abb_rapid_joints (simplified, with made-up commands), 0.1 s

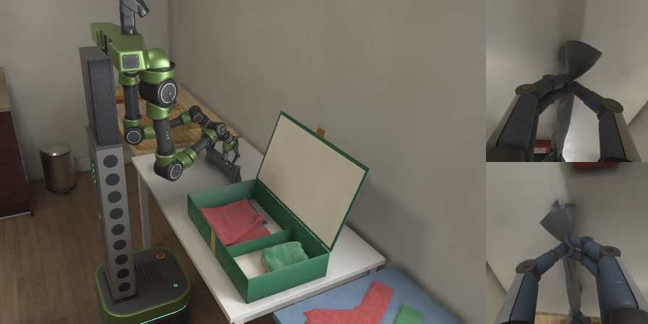R joints -26 0 110 -17 -68 -157, 509 -55 112, 9 0 -100, -99 -5 -9, 0, tips 0 -6 144, 12 9 146, -12 9 146. L joints -11 -8 118 -14 -67 -161, 486 172 111, 9 1 -100, 99 13 9, 1, tips 0 12 144, 12 -7 145, -12 -7 145. Torso joints 678. Base. Camera -389 -1829 1185, 42 77 -47, 89 -46 5
T_ROB_R: MoveAbsJ [-25.6,0.0,110.3,-17.2,-68.1,-157.2], v10, fine, tool0;
T_ROB_R: g_MoveTo 0.0;
T_ROB_R: Set_thumb [0.0,-5.6,143.8];
T_ROB_R: Set_index [11.5,9.4,145.5];
T_ROB_R: Set_middle [-11.5,8.7,145.7];
T_ROB_L: MoveAbsJ [-11.1,-7.9,118.4,-14.2,-67.3,-161.2], v10, fine, tool0;
T_ROB_L: g_MoveTo 1.4;
T_ROB_L: Set_thumb [0.0,11.7,144.2];
T_ROB_L: Set_index [11.5,-7.0,145.4];
T_ROB_L: Set_middle [-11.5,-6.7,144.8];
Set_torso [677.7];
Set_base [0.0,0.0,0.0];

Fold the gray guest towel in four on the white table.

T_ROB_R: MoveAbsJ [-27.1,-4.4,111.9,-19.7,-63.4,-154.1], v200, fine, tool0;
T_ROB_R: Set_thumb [0.0,20.3,126.7];
T_ROB_R: Set_index [11.5,-12.1,134.5];
T_ROB_R: Set_middle [-11.5,-13.6,134.4];
T_ROB_L: MoveAbsJ [-12.3,-12.6,119.5,-16.1,-61.8,-158.4], v200, fine, tool0;
T_ROB_L: g_MoveTo 0.0;
T_ROB_L: Set_thumb [0.0,-15.8,127.7];
T_ROB_L: Set_index [11.5,13.7,134.7];
T_ROB_L: Set_middle [-11.5,13.1,134.9];
